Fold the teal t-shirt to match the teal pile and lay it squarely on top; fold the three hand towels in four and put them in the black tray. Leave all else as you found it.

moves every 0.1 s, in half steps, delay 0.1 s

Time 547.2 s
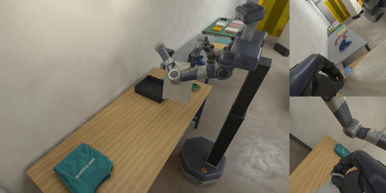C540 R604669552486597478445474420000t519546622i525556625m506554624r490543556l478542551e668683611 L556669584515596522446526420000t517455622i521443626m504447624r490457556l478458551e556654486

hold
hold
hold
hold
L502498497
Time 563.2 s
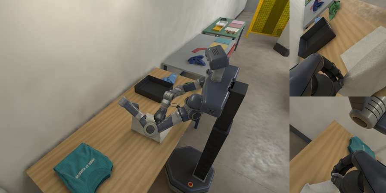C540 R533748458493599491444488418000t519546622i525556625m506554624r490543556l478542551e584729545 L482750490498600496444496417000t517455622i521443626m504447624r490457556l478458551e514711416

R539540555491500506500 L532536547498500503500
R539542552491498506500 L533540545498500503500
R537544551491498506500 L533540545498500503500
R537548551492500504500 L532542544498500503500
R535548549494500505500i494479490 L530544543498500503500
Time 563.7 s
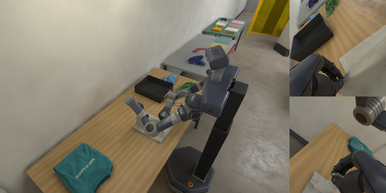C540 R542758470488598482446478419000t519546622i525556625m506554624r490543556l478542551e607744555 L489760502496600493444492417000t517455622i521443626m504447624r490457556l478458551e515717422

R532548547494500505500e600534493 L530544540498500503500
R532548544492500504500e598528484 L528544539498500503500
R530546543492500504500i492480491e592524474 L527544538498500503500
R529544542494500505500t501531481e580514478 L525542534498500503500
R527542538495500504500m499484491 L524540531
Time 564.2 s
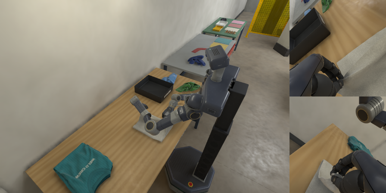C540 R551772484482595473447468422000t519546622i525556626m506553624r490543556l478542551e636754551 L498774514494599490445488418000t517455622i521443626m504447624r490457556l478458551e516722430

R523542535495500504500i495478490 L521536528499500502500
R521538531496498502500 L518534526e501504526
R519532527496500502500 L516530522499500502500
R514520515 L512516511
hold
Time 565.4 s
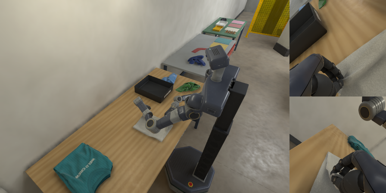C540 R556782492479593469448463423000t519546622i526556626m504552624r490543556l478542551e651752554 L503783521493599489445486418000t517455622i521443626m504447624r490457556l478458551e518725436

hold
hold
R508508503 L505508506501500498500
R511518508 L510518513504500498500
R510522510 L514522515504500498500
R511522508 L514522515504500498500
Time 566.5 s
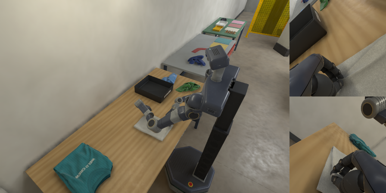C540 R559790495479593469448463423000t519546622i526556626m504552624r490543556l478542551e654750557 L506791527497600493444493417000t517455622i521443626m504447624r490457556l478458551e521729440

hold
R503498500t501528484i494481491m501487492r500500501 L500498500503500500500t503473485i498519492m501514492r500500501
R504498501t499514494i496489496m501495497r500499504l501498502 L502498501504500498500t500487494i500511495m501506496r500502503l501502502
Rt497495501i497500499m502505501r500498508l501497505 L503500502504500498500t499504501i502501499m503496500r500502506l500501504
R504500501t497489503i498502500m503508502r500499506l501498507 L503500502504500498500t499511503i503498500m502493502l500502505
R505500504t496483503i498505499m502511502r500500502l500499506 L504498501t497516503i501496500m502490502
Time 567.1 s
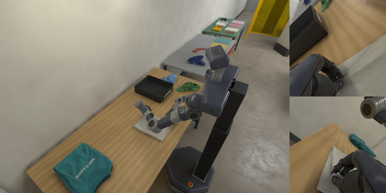C540 R559790495479593469448463423000t518545622i525558626m505553624r490541560l479540553e654750557 L506791527498600496444495417000t518455622i523441626m505446624r490459559l478460553e521729440

R506498505i499504499m502508501r500500502l500500503 L506498502501500498500t496514502r500500502l500500502
R506498505503500500500t499492500i500506500m501506500r500500502 L508500503501500498500t499508500i500495500m501494500r500500502l501500502
R505498506t500499499i501503500m500502499l500500501 L505500504503500500500t500502500i500497500m500498500r500500502
R507498508501500498500t500497499i501505500m499504500r500500502 L505498504503500500500t501502500i500495500m500496500r500500502l500500502
R508498509501500498500r500499501 L506496505r500500502l500500502
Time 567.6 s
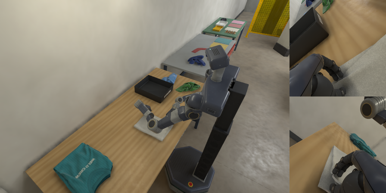C540 R560790497479593470448463423020t515529625i523564625m507564625r490541565l479539559e655749558 L507791528499600497444497417021t515472624i524437626m507436625r490459564l479461558e522730440

R510498507503500500500t500495500i500505500m500505500 L507496508501500498500t500504500i500495500m500495500
R510498510504500498500t500496500i500504500 L507496508t500503500i500498500m500497500
R514496515505500496500t500496500i500504500m500503500 L508496509t500504500i500497500m500496500
R518492519506500495500t500496500i500503500m500503500e508492509 L510492513503500500500
R522488524509500494500 L512486517t500503500i500497500m500497500
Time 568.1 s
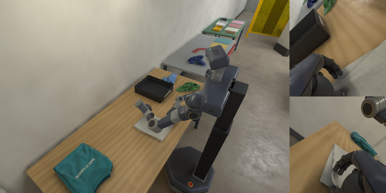C540 R563789500481594473447467422032t515523624i524571625m506570625r490540566l478539560e657747561 L509790530500600499444499417031t515476625i524430626m507430626r490459566l478461560e522730441

R523484525512500494500i500501500m500502500 L514482518
R517480518510500493500 L512476514
R508476509510500493500 L508474506t500501500e489486504
R504472505509500494500 L505470504
R502466501509500494500 L503464502500500500500
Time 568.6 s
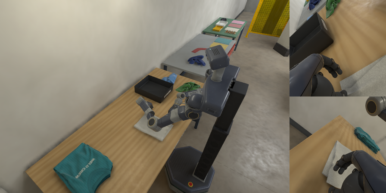C540 R568785506487597482445478419037t514521624i524573625m506573625r490540566l478539560e658744565 L512785535500600500444500417037t515479625i524427626m507427626r490459566l478461560e521728443

R503460500508500493500 L504458501
R504460498506500495500 L503458500
R501476498505500496500 L502472501
R501492498
hold
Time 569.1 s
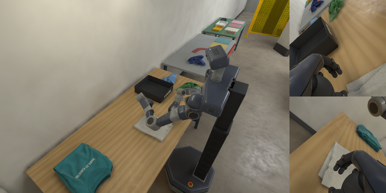C540 R568776507492599488444486418037t514521624i524573625m506573625r490540566l478539560e653745566 L512776535500600500444500417037t515479625i524427626m507427626r490459566l478461560e519725443

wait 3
R500500497 L502500497
hold
hold
L501498498
hold
hold
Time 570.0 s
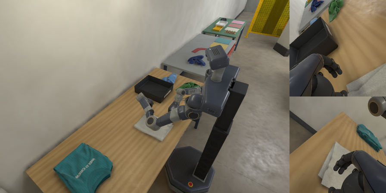C540 R568776506492599488444486418037t514521624i524573625m506573625r490540566l478539560e652745566 L512776535500600500444500417037t515479625i524427626m507427626r490459566l478461560e519725443

R498496499503490500500t501499500i500501500m500501500 L495496486500492500500t500501500i500499500m500499500
R497492498506482499500t501498500i500502500 L488492473500482500500t500502500i500498500m500498500
R497490498506478499500m500501500 L484490465500476500500
R494490498507474498500t500498500i500502500m500502500 L485490464500474500500t500502500i500498500m500498500e503504452
R491490498507472498500 L485490461500472500500
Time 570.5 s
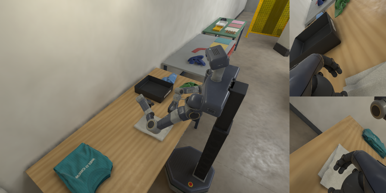C540 R567774506495599491456490411040t515519624i524575625m506574625r490540566l478539560e647744568 L509774529500600500456500410040t515481625i524426626m507425626r490459566l478461560e519727436

R491492498507472498500t500498500i500502500m500502500 L485490456500472500500t500502500i500498500m500498500
R490492500507470498500 L487492455500470500500
R487494500508468499500t500498500i500502500m500502500 L488494453499468502500t500502500i500498500m500498500
R484496501508466499500 L487494450499466502500
R482496501507464498500 L490496447500466500500
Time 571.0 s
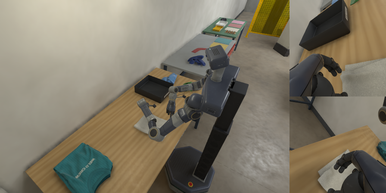C540 R564772507499600498484497401045t515517624i524577625m507577625r490540566l478539560e630739574 L504772517500600500485500401046t515483625i524423626m507422626r490459566l478461560e523730422

R479498502504464498500 L492498444500464500500e531514449
R475500503500464500500 L492500441500464500500
R471502505500464500500 L495500436498464499500
R468502506500464500500 L501502436498462499500
R465502506500462500500 L503502440499462502500
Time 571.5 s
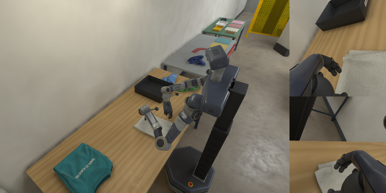C540 R557772508500600500516500401046t515516624i524578625m507578625r490540566l478539560e612731575 L502772503500600500516500401046t515484625i524423626m507422626r490459566l478461560e534735407

R467504507502462501500 L507504445499464502500
R468504509500464503500 L512506451498466499500
R470506510500464500500 L514506458498466499500
R469506511500466500500 L513506462499466502500
R470508510500468500500 L514506465499466502500e552520494
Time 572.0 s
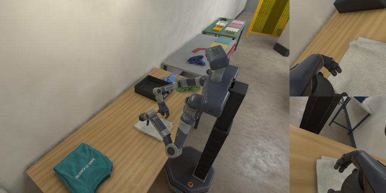C540 R547774510500600500550500413046t515516624i524578625m507578625r490540566l478539560e596724569 L503774488500600500549500413046t515484625i524423626m507422626r490459566l478461560e551743399

R473510509502468501500 L516508469498468499500
R473510509500468503500 L516510472498470499500
R474508511499472502500 L517510475500472500500
R477508510500474500500e463474467 L518508479499472502500e530504493
R478508509502476501500 L518508483499476502500e510492483
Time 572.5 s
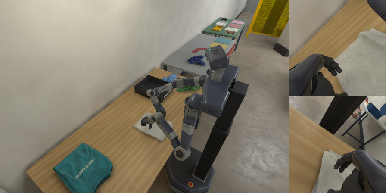C540 R538777513500600499575499434046t515516624i524578625m507578625r490540566l478539560e584718561 L507777479500600500575500434046t515484625i524423626m507422626r490459566l478461560e567748399

R481508508502478501500 L515508486500480500500e502488481
R491506506 L509504492500488500500e497492490
R500502503500496500500 Le496498499
hold
hold
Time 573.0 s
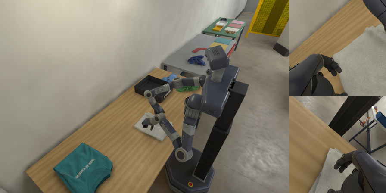C540 R535778515500600500583499444046t515516624i524578625m507578625r490540566l478539560e579715555 L509778476500600500583500444046t515484625i524423626m507422626r490459566l478461560e568746395

hold
hold
L504500501
hold
R503498502 L504500501
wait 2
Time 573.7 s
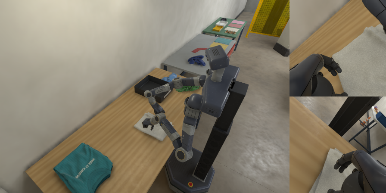C540 R535778515500600500583500444046t515516624i524578625m507578625r490540566l478539560e579715555 L510778476500600500583500444046t515484625i524423626m507422626r490459566l478461560e568746395

hold
R501514498t500499500i500501500 L503512500t500501500i500499500e490490493
R500528497t500498500m500501500 L503528502t500502500m500499500e480482483
R500534497 L505534504e477480480
R501534498i500501500m500502500 L505532504i500498500e478480483
R501534498 L505532504e476480485
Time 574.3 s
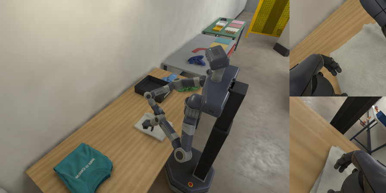C540 R534783515500600500583500444049t515515624i524578625m507579625r490540566l478539560e578716552 L510783477500600500583500444049t514485625i524422626m507421626r490459566l478461560e565743391

R500532497t500499500i500502500 L505532504t501501500m499499500e476482489
R501532496 L505532504e474484491
R500530497500500500500 L505530504e478486493
R501518498 L503518502t500501500e485492496
Le493496500
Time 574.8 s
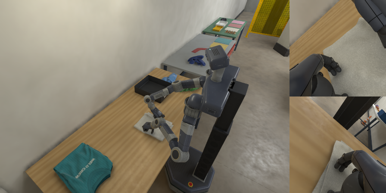C540 R534792514501600500583499444051t515514624i524580625m507580625r490540566l478539560e577718546 L510792478499600500583500444051t515486624i524420626m506421625r490459566l478461560e559738388

Li500499500m501498500
hold
Lt501500500i499500500m501500500
Rt500508500i499497500m499497500r500500499l501501499 Lt501493500i500503500m500503500r500500499l500500499
Rt501515499i499493500m499493499r500500497l501500497 Lt501486498i500506499m500506499r500500497l501500497
Rt501520497i499490499m500491498l501500497 Lt502481497i500509499m500509498
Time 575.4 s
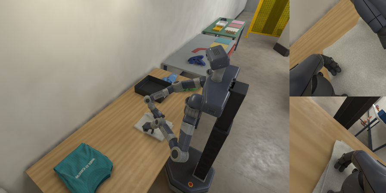C540 R534793514501600500583499444050t515514624i524580625m507579625r490540566l479539560e577718546 L510792478499600500583501444050t514486624i523421625m506421625r490459566l478461559e558738388

Rt501520496i499489499m500490498r500500497 Lt502481496i499510498m500510498r500500497l501499497
Rt500511498m500493499r500500497l501500497 Lt501489498i499508499r500500497
Rt500502500i500495500m500496501 Lt500498500i500505500m500504500l500500498
Rt500498501m500499501l500500499 L504504498t500502501i500502501m500501501
Rt500493502i500501500m500502501r500500502l500500501 Lt499506502i500499501m500498502r500500502l501500501
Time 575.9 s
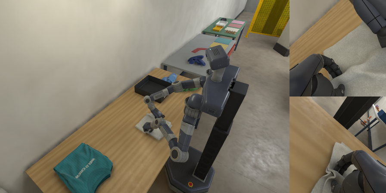C540 R534793513501600499583499444019t516535621i523569624m506568623r490540561l479539555e577718546 L510793478499600500583501444020t516466621i523431624m506432623r490459561l479460555e558738388

Rt499488502i501504500m500505501 Lt499511503i501496501m500496502r500501503l500500502
Rt499487502i501504501l500501504 Lt499512503i501495501m500495502r500501503
Rt499488502i501504502m500505502r500500502 Lt499511502i501495501m500495502r500500502l500500502
Rt499490502i500504502m500505502r500500502l500500503 Lt500510501i501495501m500495501r500500502l500500502
Rt500492501r500500502 Lm500495501
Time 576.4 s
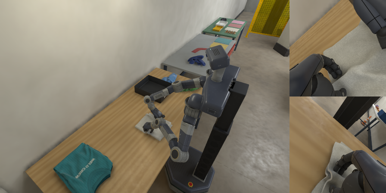C540 R534793513501600499583499444031t515525623i524571625m506571624r490540563l479539558e577718546 L510792478499600501583501444030t515475624i523430625m506430625r490460564l479460557e558738388

Ri500504500r500500502 Lt500507500i500496500r500500501l500500501
Rt500501500i500500499m500499500 Lt500501500i500499500m500498500l500501501
Rt501505500i500497500 Lt501492499i500503500m500502500
Rt501511498i500494499m500496499r500501498l500500498 Lt502484497i499507499m500506499r500499498l500500498
Rt501518496i499490498m500493498r500500497 Lt502476494i499511498m500510497r500500497l501499497
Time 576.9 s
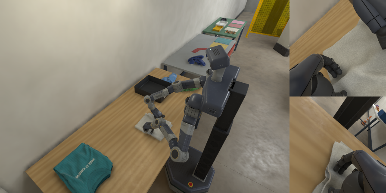C540 R534792513500600500583499444036t515521624i523571625m506572625r490540566l479539560e577718546 L510792478499600500583501444034t515477624i524428625m506428625r490460565l478461559e558738388

Rt502525493i499487497m500489497l501500497 Lt503470489i498515496m499514495r500500497
Rt502522493i499488497m500490497r500500497 Lt502480493m499510497r500500497l501499498
Rt502516495i499489498m500491498r500500497l501501497 Lt501489497i499508499m500507499r500500497l500500498
Rt502510497i499491498m500494499r500500497 Lt501491498r500500497l500500498
Rt502511497i499490498m500494499r500500497l500500498 Lt501489496i500509498m500508498r500500497l500500498
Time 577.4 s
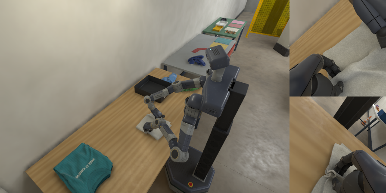C540 R534793513501600499583499444007t515540620i523562624m506562622r491540561l479540556e577718546 L510793478499600500583501444007t516459620i523436624m506437623r490460561l479460555e558738388

Rt501510497i499491498r500500497l500500498 Lt501489496m500508498l500499498
Rt501511496i499490497m499494498r499501498l500500498 Lt501488495i499510497m500509497r500499498l500499498
Rt501510496i499490497r499501498l500501498 Lt501486495i499511497m499510497l500499498
Rt502514495i499489497m499492498 Lt502482492i498513496m499512496r499499499
Rt504525488i497483494m499487495r500502499l500501499 Lt503474487i498517494m499515494r499499499l500499499
Rt504529485i497481492m499485493 Lt504473486i497518494m499516493
Rt504530484i497480492m500485492 Lt504472485i497518493r500499499
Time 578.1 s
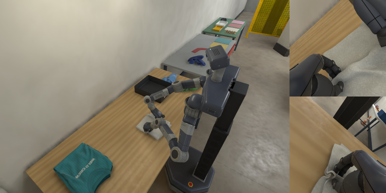C540 R534793513501600499583499444004t515540622i523559625m505559623r490542557l478541552e577718546 L510792478499600501583501444005t516459621i524438624m506439624r490458557l478458551e558738388

Rm500485493r500501499 Li497519493m500516493r500499499
Lt504472485m501517493r500499499
Rt504531483i496480491m499484492
Ri496479491 Lt504471484i498520492
Lm497517492
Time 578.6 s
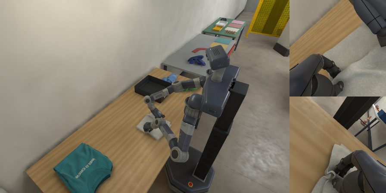C540 R534793513501600500583499444003t515540622i522559625m504558624r490543556l478541551e577718546 L510792478499600501583501444005t516459621i522438625m508440624r490457556l478458551e558738388

Lm497517492
Lt504470484
hold
hold
R502486501 L502488497
R502468501 L502472497
